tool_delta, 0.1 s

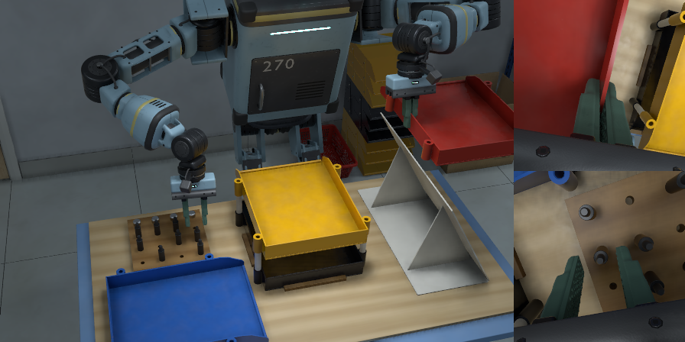R -157 1144 1295, 4 97 -26, -99 0 -15, 33. L 378 903 1388, 6 97 -25, -97 0 -23, 3. Base. Camera 1240, 0 60 80, 100 0 0

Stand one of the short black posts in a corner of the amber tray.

R499499505 L500500499501500500498 B500500500
